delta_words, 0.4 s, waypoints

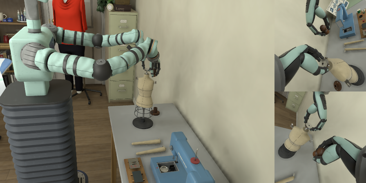R 119 455 1182, 1 100 0, 54 0 84, 14, tips 13 24 104, 18 53 105, 3 49 105. L 87 468 1303, 0 100 1, -84 0 54, 27, tips 13 -16 104, 18 -56 105, 4 -57 105. Base. Camera 860, 2 43 90, 100 -6 0

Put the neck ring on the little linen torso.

R right 0 close 14t502511497i499492497m500497499 L down 5 away 1 tipaway 0 close 15t500491498i500505499m500505498 B500500500
